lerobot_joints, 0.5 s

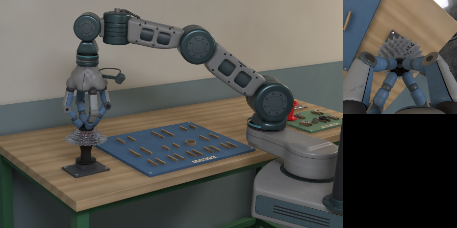R joints 23 -59 49 41 6 90 -25, 629 226 133, 1 0 -100, 58 82 1, 22, tips 0 -21 155, 20 0 155, 0 20 155, -21 0 155. Torso joints 508. Base. Camera -259 1447 605, 44 -85 -28, -88 -47 5
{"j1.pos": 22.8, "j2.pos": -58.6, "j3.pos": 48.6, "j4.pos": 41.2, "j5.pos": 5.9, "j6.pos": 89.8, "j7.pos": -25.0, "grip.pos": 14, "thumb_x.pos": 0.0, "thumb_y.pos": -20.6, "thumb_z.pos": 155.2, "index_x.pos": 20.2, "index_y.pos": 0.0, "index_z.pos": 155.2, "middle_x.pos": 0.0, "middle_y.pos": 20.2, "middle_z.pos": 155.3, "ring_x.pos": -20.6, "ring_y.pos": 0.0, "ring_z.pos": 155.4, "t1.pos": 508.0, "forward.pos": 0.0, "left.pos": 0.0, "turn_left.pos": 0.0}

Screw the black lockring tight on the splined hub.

{"j1.pos": 18.0, "j2.pos": -56.7, "j3.pos": 49.0, "j4.pos": 41.1, "j5.pos": 32.5, "j6.pos": 90.1, "j7.pos": 14.9, "grip.pos": 4, "thumb_x.pos": 0.0, "thumb_y.pos": -12.1, "thumb_z.pos": 151.3, "index_x.pos": 5.6, "index_y.pos": 0.0, "index_z.pos": 147.7, "middle_x.pos": 0.0, "middle_y.pos": 5.6, "middle_z.pos": 147.9, "ring_x.pos": -5.1, "ring_y.pos": 0.0, "ring_z.pos": 147.9, "t1.pos": 506.7, "forward.pos": 0.1, "left.pos": 0.0, "turn_left.pos": 0.0}
